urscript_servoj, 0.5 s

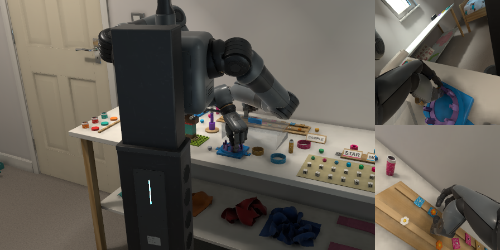R joints 28 37 -46 92 14 -65 61, 632 -180 27, 1 0 -100, 99 -15 1, 12, tips 17 26 108, 26 66 109, 6 43 75, -13 40 66. L joints 113 0 -129 105 61 19 20, 245 -194 38, -5 -8 -100, 67 73 -9, 0, tips 17 -35 124, 24 -55 125, 6 -45 64, -14 -43 56. Torso joints 650. Base. Camera -1179 -463 725, 88 29 -38, 30 -95 -3
servoj([0.4941, 0.6511, -0.8078, 1.6016, 0.2450, -1.1276, 1.0722]) # right
rq_move(223) # right
set_thumb([0.017, 0.026, 0.108]) # right
set_index([0.026, 0.066, 0.109]) # right
set_middle([0.006, 0.043, 0.075]) # right
set_ring([-0.013, 0.040, 0.066]) # right
servoj([1.9757, -0.0045, -2.2577, 1.8270, 1.0691, 0.3293, 0.3467]) # left
rq_move(255) # left
set_thumb([0.017, -0.035, 0.124]) # left
set_index([0.024, -0.055, 0.125]) # left
set_middle([0.006, -0.045, 0.064]) # left
set_ring([-0.014, -0.043, 0.056]) # left
set_torso([0.650])
set_base([0.000, 0.000, 0.0000])

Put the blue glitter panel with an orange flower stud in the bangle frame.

servoj([0.4966, 0.5603, -0.7866, 1.5579, 0.1295, -1.2918, 1.2757]) # right
rq_move(222) # right
set_index([0.025, 0.066, 0.109]) # right
servoj([1.9760, -0.0047, -2.2589, 1.8265, 1.0686, 0.3302, 0.3467]) # left
set_thumb([0.020, -0.045, 0.121]) # left
set_index([0.023, -0.042, 0.120]) # left
set_ring([-0.013, -0.042, 0.056]) # left
set_base([0.000, 0.000, -0.0005])
